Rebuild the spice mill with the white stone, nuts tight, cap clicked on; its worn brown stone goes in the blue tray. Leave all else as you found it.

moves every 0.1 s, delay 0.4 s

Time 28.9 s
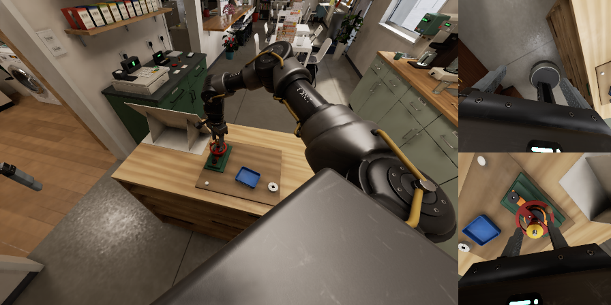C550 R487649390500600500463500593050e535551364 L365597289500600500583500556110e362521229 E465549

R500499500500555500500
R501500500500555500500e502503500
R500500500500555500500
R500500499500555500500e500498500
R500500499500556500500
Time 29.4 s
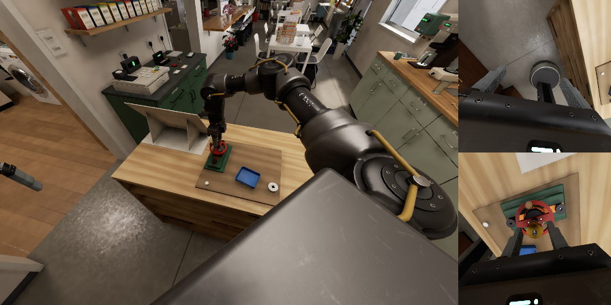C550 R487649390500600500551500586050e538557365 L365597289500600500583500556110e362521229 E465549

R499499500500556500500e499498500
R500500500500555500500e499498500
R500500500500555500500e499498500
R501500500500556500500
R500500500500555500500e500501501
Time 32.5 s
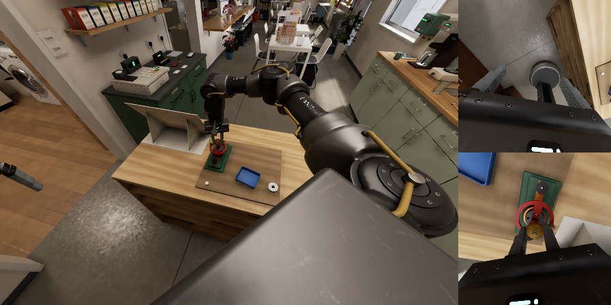C550 R487649390500600500405500469031e538560365 L365597289500600500583500556110e362521229 E465549

R500500500500445500500
R500500500500445500500e494487498
R500500500500445500500
R500500500500445500500
R500500500500445500500e497496499
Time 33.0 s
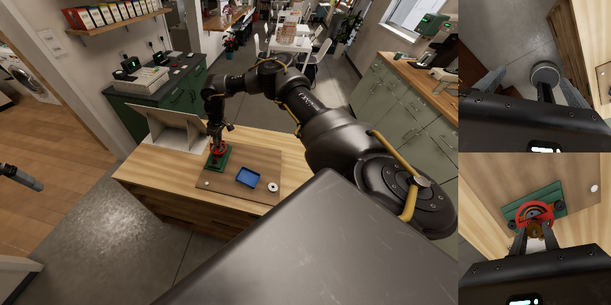C550 R487650390500600500476500403031e537555365 L365598289500600500583500556110e362522229 E465549

R500500499500445500500e500501500
R500500499500445500500
R500500499500444500500e499502500
R500500499500444500500e502504501
R500500499500444500500
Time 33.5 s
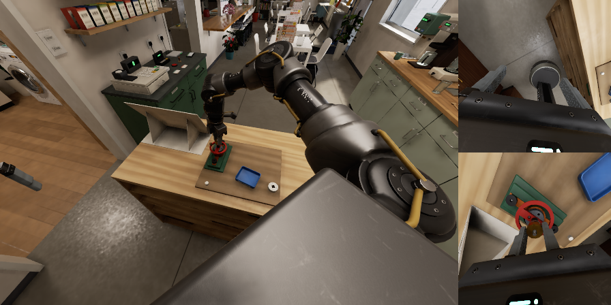C550 R487649390500600500570500429031e535550364 L365596289500600500583500556110e363521229 E465549

R500500499500445500500e500499500
R500500499500444500500
R500500499500445500500e500501500
R500500499500445500500e503504501
R500500499500445500500
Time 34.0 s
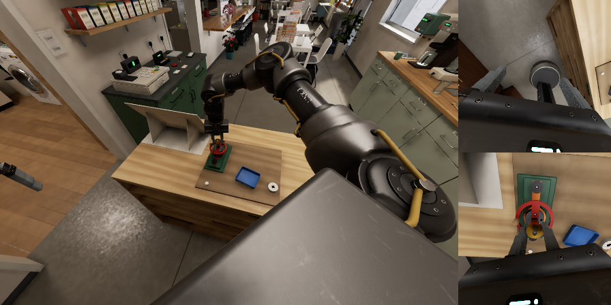C550 R487649390500600500597500524031e535550364 L365597289500600500583500556110e362521229 E465549

R500500499500444500500e500499500
R500500500500445500500
R500500500500445500500e500500500
R500500500500444500500e503503501
R500500500500444500500
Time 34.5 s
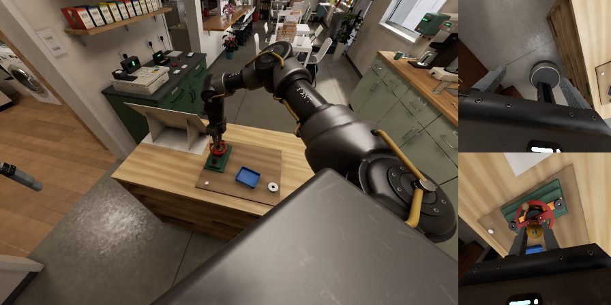C550 R487649390500600500530500595031e535550364 L365597289500600500583500556110e362521229 E465549

R500500500500445500500
R500500500500445500500
R500500500500448500500
R500500500500466500500
hold
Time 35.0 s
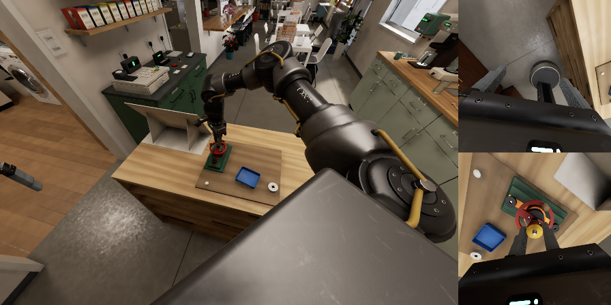C550 R487649390500600500434500575031e534548364 L365597289500600500583500556110e362521229 E465549

hold
hold
R500500500500500500519
hold
hold
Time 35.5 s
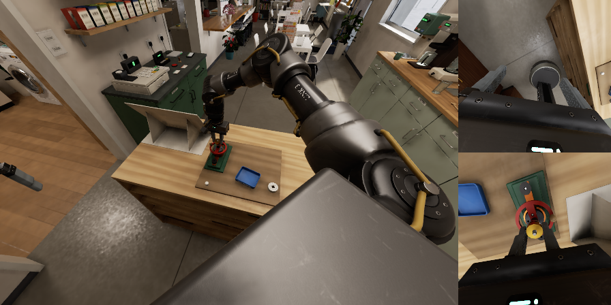C550 R487649390500600500406500534031e532545363 L365597289500600500583500556110e362521229 E465549

hold
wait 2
R500500500500512500500
R500500500500534500500
R501500500500550500500
R501500499500555500500
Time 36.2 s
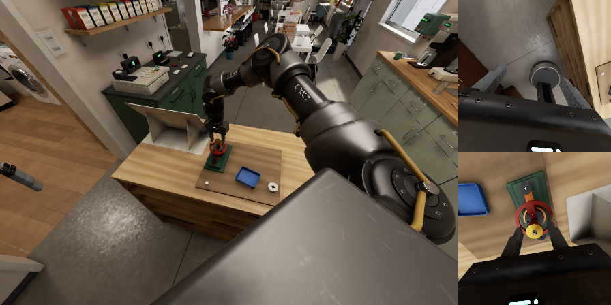C550 R487649390500600500406500534050e532545363 L365597289500600500583500556110e362521229 E465549

R500500500500555500500
R500500500500555500500
R500500500500555500500
R500500499500556500500
R500500499500555500500
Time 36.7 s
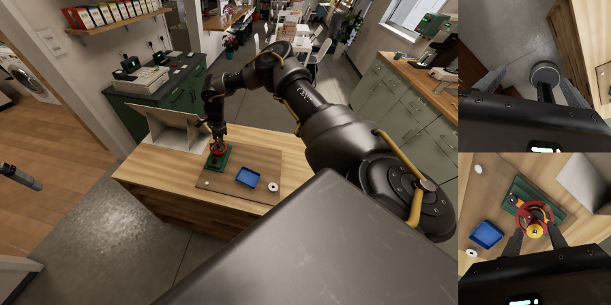C550 R487649390500600500472500596050e535551364 L365597289500600500583500556110e362521229 E465549

R501500500500556500500
R501500500500556500500e502503500
R500500500500556500500
R499499500500555500500e498499500 Le500500500
R500500500500555500500e498498500 Le500500501
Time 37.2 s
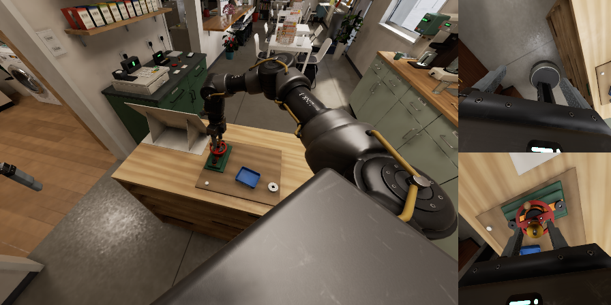C550 R487649390500600500560500580050e538557365 L365597289500600500583500556110e362521229 E465549

R500500499500555500500e500498501
R500500499500555500500e501501501
R500500500500556500500e500500501
R500500500500556500500e499498500
R500499500500555500500
